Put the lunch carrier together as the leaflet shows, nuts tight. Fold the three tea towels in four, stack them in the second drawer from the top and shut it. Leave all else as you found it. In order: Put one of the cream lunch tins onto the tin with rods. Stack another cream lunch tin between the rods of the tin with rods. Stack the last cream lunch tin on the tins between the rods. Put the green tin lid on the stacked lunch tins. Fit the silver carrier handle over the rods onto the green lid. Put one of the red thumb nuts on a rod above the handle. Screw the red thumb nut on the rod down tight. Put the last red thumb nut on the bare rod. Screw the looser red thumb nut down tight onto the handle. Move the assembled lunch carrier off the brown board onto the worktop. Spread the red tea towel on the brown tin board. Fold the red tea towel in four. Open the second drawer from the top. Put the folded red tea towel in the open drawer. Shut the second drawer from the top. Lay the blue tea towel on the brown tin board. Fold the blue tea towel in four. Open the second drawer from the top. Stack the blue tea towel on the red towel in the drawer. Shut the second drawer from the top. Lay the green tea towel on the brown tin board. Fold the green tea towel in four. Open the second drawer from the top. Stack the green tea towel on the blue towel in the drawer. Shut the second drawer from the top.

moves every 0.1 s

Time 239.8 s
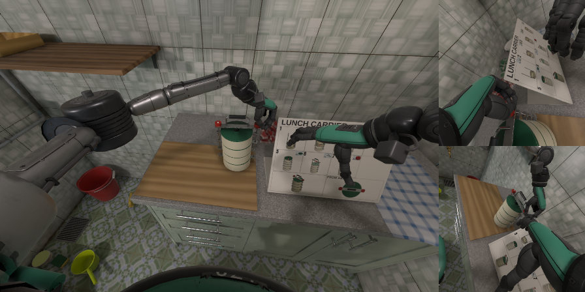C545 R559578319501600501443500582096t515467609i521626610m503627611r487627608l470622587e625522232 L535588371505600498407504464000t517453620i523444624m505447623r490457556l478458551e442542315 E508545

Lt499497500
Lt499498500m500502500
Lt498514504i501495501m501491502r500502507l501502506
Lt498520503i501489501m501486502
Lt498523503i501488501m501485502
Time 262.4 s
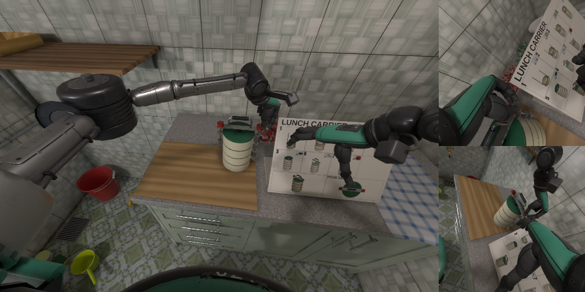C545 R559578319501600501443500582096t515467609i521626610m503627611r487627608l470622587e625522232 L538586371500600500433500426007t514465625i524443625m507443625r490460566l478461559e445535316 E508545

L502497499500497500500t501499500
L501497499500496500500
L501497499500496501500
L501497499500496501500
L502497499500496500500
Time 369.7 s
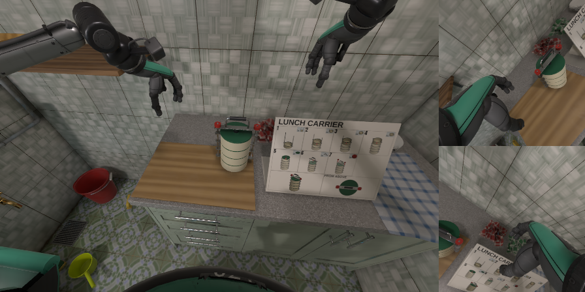C545 R564540365500600500515500599070t515504624i524589625m506589625r490540566l479539559e603494266 L457558359500600499460500408071t515496624i524411625m507410625r490460566l479461560e383527284 E507545

E419489
E389484
E372482
E370482
E384484
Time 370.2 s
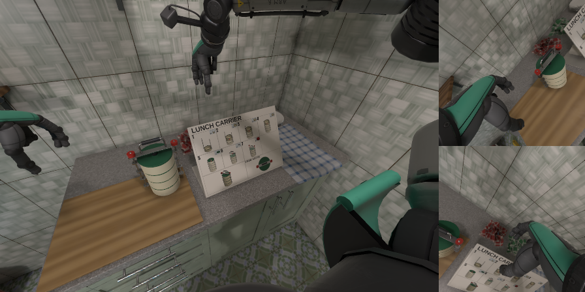C540 R475542378500600500454500589070t515504624i524589625m506589625r490540566l479539559e564496320 L391559311501600500521500402071t515496624i524411625m507410625r490460566l479461560e374528207 E472540

E413488
hold
hold
hold
hold
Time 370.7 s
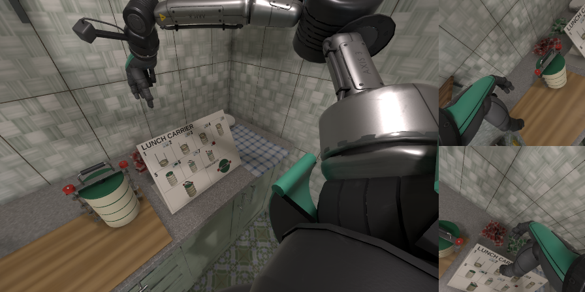C538 R441542368500600500435500576070t515504624i524589625m506589625r490540566l479539559e541497333 L376560284501600500543500410071t515496624i524411625m507410625r490460566l479461560e383529179 E458538

hold
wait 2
B500500498
B500499491
B501496479
B502494465
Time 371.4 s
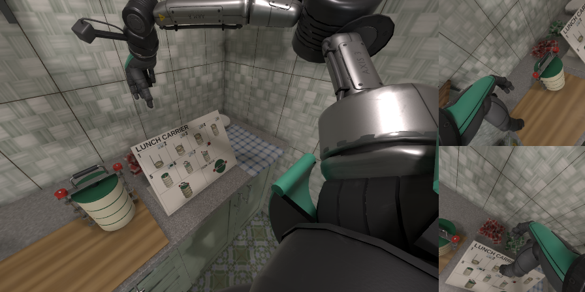C538 R441542368500600501435500576070t515504624i524589625m506589625r490540566l479539559e541497333 L376560284501600500543500410071t515496624i524411625m507410625r490460566l479461560e384529180 E458538

B502492453
B502491442
B502489434
B503488428
B503488425
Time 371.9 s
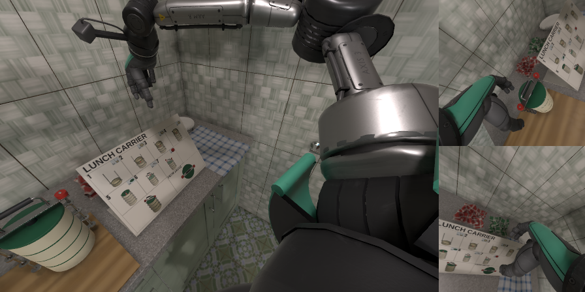C538 R441542368500600500435500576070t515504624i524589625m506589625r490540566l479539559e538497333 L376560284501600500543500410071t515496624i524411625m507410625r490460566l479461560e384529175 E458538

B503488425
B502488427
B502489431
B502490437
B502491447
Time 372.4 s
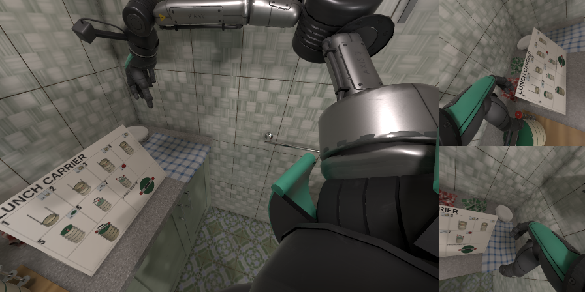C538 R441543368500600500435500576070t515504624i524589625m506589625r490540566l479539559e538497333 L376560284501600500543499410071t515496624i524411625m507410625r490460566l479461560e384529176 E458538

B502493458
B502495471
B501498484
hold
hold
